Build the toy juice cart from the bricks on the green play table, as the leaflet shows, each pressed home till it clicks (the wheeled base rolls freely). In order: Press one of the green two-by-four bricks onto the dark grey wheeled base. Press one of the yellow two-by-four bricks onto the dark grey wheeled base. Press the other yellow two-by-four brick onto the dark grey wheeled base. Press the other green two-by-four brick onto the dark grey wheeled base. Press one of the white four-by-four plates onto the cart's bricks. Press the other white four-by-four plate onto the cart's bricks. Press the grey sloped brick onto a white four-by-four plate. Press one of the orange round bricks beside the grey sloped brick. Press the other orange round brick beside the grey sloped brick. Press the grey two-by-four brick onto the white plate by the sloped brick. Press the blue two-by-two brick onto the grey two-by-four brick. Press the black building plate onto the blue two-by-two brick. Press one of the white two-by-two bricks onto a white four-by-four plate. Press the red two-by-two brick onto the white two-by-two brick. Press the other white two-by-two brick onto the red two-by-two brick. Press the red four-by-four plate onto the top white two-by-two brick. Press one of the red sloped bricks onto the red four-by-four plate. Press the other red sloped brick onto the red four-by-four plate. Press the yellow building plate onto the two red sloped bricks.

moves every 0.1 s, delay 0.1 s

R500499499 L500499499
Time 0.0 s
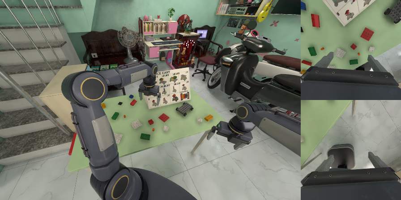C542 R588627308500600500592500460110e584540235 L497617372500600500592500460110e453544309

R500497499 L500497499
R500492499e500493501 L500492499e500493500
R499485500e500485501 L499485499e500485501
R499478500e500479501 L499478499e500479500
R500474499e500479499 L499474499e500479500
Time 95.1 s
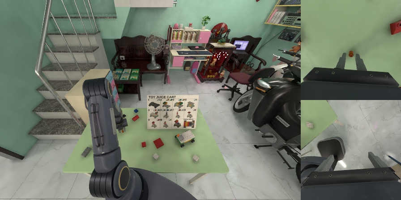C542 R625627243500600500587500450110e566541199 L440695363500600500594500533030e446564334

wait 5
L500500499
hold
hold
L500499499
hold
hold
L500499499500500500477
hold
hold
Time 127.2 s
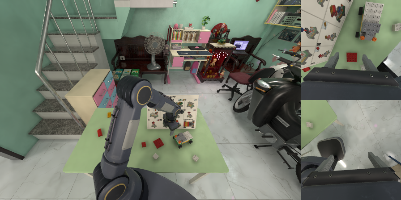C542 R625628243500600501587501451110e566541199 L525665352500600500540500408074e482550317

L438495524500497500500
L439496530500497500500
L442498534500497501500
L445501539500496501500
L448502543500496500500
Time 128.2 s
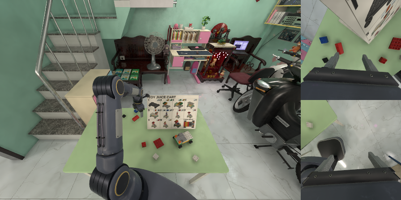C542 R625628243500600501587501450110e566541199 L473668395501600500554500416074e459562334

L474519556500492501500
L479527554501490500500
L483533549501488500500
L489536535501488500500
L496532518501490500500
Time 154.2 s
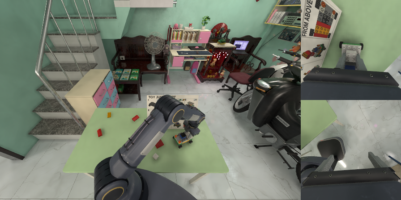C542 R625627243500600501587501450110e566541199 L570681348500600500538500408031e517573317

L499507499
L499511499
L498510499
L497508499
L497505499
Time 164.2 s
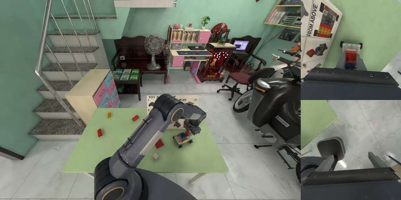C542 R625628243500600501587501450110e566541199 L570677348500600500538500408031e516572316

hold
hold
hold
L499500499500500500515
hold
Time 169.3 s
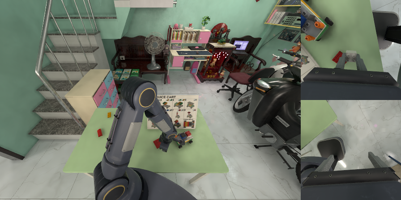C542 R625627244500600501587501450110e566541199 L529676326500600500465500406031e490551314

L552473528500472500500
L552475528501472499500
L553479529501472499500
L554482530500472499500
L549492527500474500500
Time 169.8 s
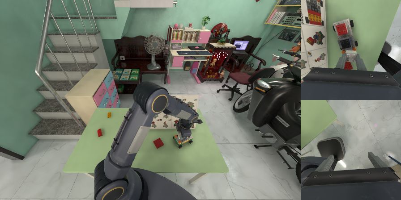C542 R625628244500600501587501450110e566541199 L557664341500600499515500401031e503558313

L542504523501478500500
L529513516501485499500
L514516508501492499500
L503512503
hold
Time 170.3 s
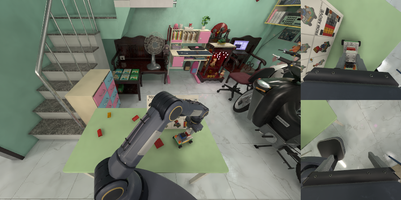C542 R625628243500600501587501450110e566541199 L570670348500600500538500408031e514568315

hold
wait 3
L498499499
hold
hold
hold
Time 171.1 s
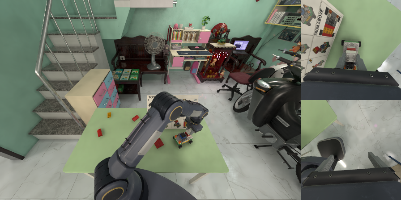C542 R625628243500600501587501450110e566541199 L570670348500600500538500408031e514568315

L499501500
L498502500
L498503500
L499503499
L499503499
L499504499
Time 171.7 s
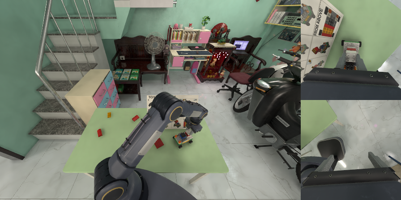C542 R625628243500600501587501450110e566541199 L570671348500600500538500408031e514569315

L498508499
L498512499
hold
hold
L497504499
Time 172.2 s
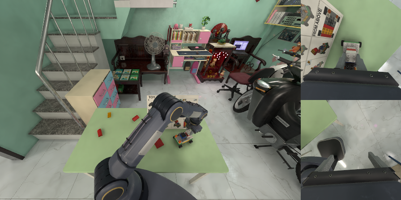C542 R625628244500600501587501451110e566541200 L571672349500600500538500408031e515570316

L497501499
L497500499
L498500499
hold
hold
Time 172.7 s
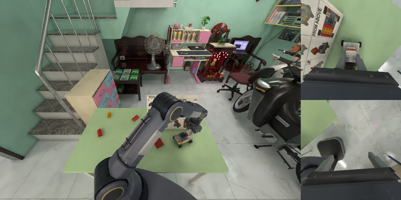C542 R625628244500600501587501450110e566541199 L570672348500600500538500408031e514569315

L498500499500500500540
L498500499500500500540
L499500499500500500540
L499500500500500500540
L499499500500500500535
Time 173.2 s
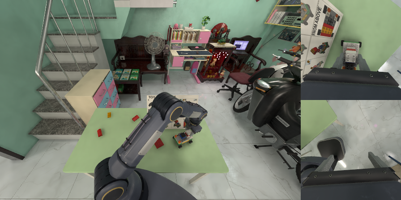C542 R625628243500600501587501450110e566541199 L570672348500600500538500407057e514569315

hold
hold
hold
hold
L497492499
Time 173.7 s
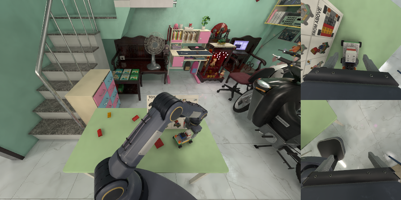C542 R625628243500600501587501450110e566541199 L570672348500600500538500408078e514569315

L492483498
L476482496500499500500
L456488493500498500500
L442499491500497500500
L437510490500497500500
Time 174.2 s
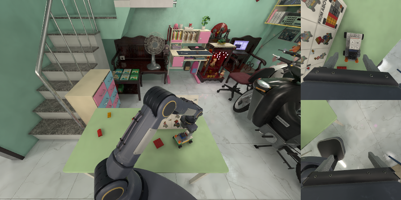C542 R625628243500600501587501450110e566541199 L551667345500600501541500409078e503558313

L438519490499497500500
L440524490499497500500
L441527491500497500500
L443529491500497501500
L453528492500497501500
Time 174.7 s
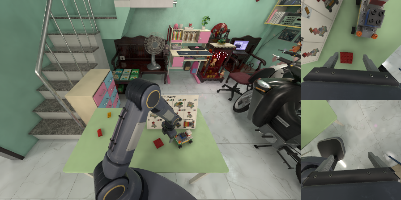C542 R625628244500600501587501451110e566541199 L524680341500600500545500411078e492554317

L467525494
L481516496
hold
hold
hold
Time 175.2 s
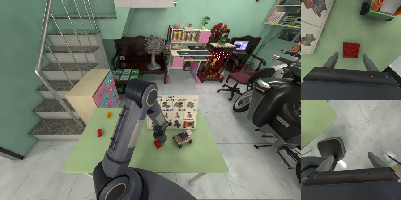C542 R625628244500600501587501450110e566541199 L515687339500600500547500411078e491556320

hold
L499514500
L499527500
L499528499
L499518500
L499508500
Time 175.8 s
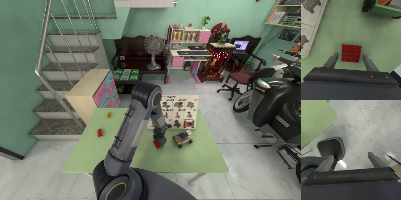C542 R625628243500600501587501450110e566541199 L515697339499600500547500412078e497563325

hold
hold
L500500499500500499473
hold
hold
hold
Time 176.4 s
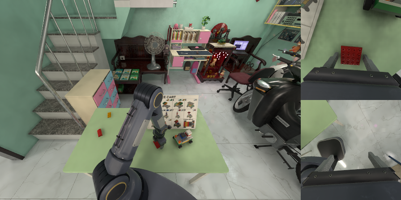C542 R625628243500600501587501450110e566541199 L515698339500600500547500412068e497564325

hold
L499499500
L499497500
L500488500
L502477500
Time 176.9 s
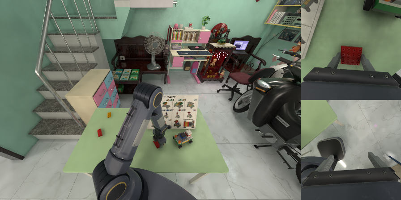C542 R625628243500600500587501450110e566541199 L515696339500600500547500412063e496563324

L514462502500501500500
L528454504
L541453506500502500500
L549459507500503500500e509491481
L554465508500503500500e517500487
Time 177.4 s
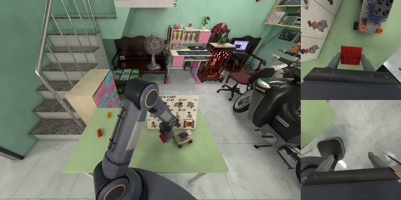C542 R625628244500600500587501450110e566541199 L531675342500600500544500410063e493553315

L559469509500503500500
L560475509500503500500
L561480509500503500500
L556489509500503500500
L547498507
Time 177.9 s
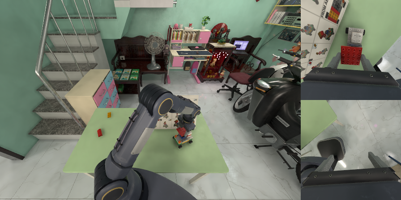C542 R625628244500600501587501450110e566541199 L562663347499600499539500408063e507561313

L530507505501501499500
L513511502501501499500
L503508501
hold
hold
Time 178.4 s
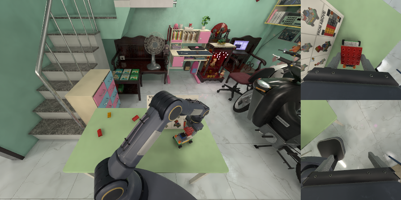C542 R625628243500600501587501451110e566541199 L570666348500600500538500407063e513567314

hold
L498501499
L497503499
L498503499
L499503499
L499503499
L498504499
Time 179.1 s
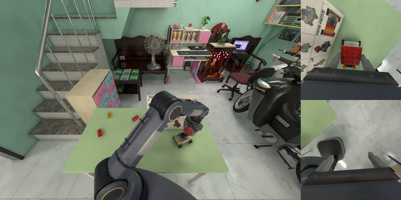C542 R625628243500600501587501450110e566541199 L570668348500600500538500407063e513567314

L498507499
L498510499
L498510499
hold
L497504499
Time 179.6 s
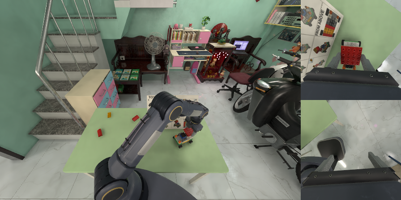C542 R625628244500600501587501451110e566541200 L571669349500600500538500407063e514568315

L497501499
hold
hold
L498501499500500500515
hold
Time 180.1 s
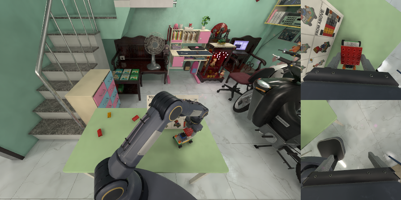C542 R625628244500600501587501450110e566541199 L570669348500600500538500407063e513568315

hold
hold
L498498500
L499491500
L498482500
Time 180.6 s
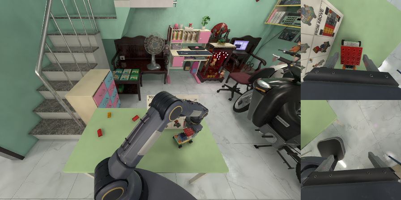C542 R625627243500600501587501450110e566541199 L570668348500600500538500407078e513567314

L483477505500503500500
L461480512500506500500
L444485513500509500500
L437489508500511500500
L435491503499513500500
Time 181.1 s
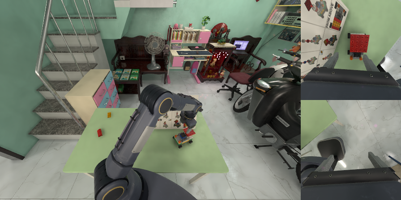C542 R625627243500600501587501450110e566541199 L553660352500600500529500404078e497556316

L434493502500514500500
L435495503500515500500
L435496505500516501500
L435498510500516501500
L435499514500517501500
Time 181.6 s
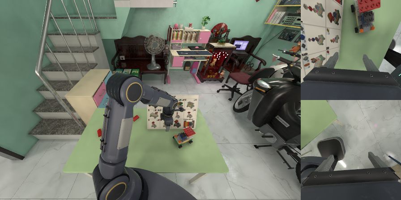C542 R625627244500600501587501450110e566541199 L517657355500600500499500400078e472547316

L437501520500518500500
L441503525500518500500
L445506531500518500500
L448508536500519501500e482510514
L452511541500519501500e486515520
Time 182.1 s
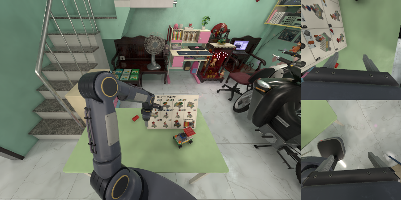C542 R625627244500600501587501451110e566541199 L487659370500600500467500406078e456549319

L456515545500519500500e488521525
L460520548500518500500e488527530
L464525548501518500500
L472533541501516500500
L477543534501514500500
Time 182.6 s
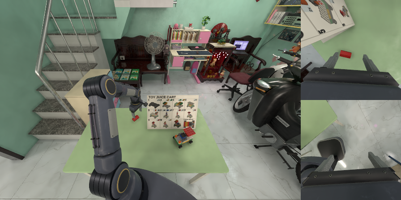C542 R625627243500600501587501450110e566541199 L469669391500600499441500419078e450564334

L486544522501510500500
L494538509501505500500
L500524501501502500500
L501509499
hold
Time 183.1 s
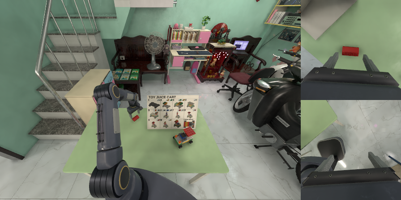C542 R625627243500600501587500450110e566541199 L464687399500600500432500427078e449576343

hold
hold
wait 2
L501499499
hold
hold
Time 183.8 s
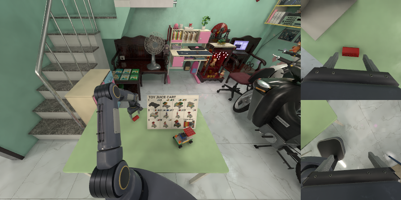C542 R625627243500600500587500450110e566541199 L464687399500600500432500427078e449576343

hold
L500511499
L500522500
L499524499
L499516500
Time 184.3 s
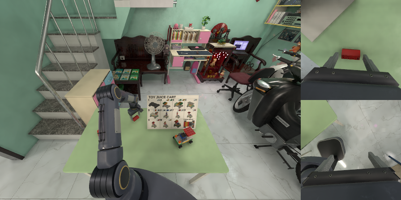C542 R625627243500600500587500450110e566541199 L464694399500600500432500427078e450580345

L500507499
L500502499
hold
hold
L500499500500500500474
hold
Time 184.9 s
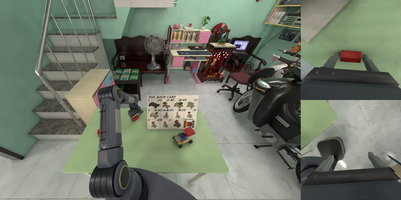C542 R625627243500600501587500450110e566541199 L464696399500600500432500427078e450581346

hold
hold
hold
hold
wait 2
L500493499
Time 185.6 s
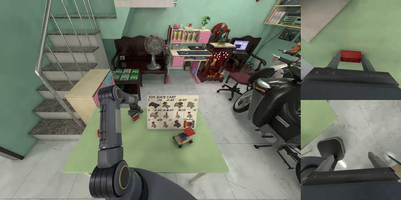C542 R625627243500600500587500450110e566541199 L464696399500600500432500427063e450581346

L500482499
L502468492500495500500
L505458478500485500500
L513455465500479500500
L524459456500479500500
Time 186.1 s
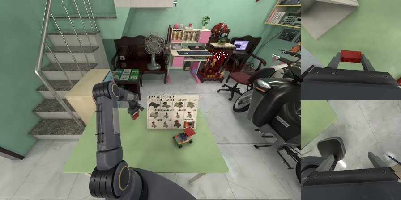C542 R625627243500600500587500450110e566541199 L467680391500600501446501416063e451567337

L534466452499481500500
L541472453499483500500
L546477456499485500500
L552480459499487500500e526480477
L555483465499488500500
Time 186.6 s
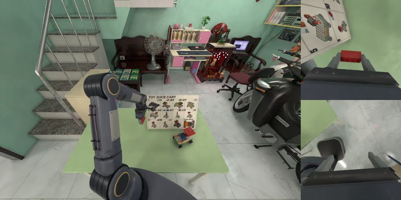C542 R625627244500600500587500450110e566541199 L488666369500600500472500404063e460551322

L558486471500489500500
L562488476500489500500
L563490482500489500500
L566492487500489500500
L567493490500489500500
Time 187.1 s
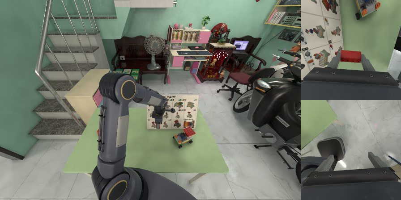C542 R625627244500600500587500450110e566541199 L520660358499600500492500400063e478550317

L567495493500489499500
L567497496500489499500
L567499496500487499500
L566501495500486499500
L561504492500484499500
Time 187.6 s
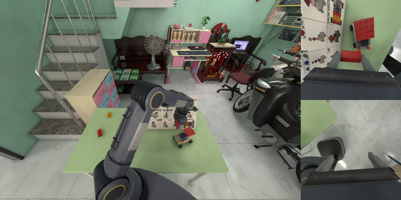C542 R625628243500600501587500450110e566541199 L556659355500600500515500401063e501559317

L554507488500483499500
L539508487501485500500
L523508489501489500500
L509506493500493499500
L502503497
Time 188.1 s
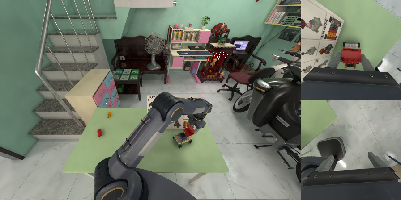C542 R625628243500600501587501450110e566541199 L574663350500600500537500407063e515568313

hold
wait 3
L498499500
L497499500
hold
hold
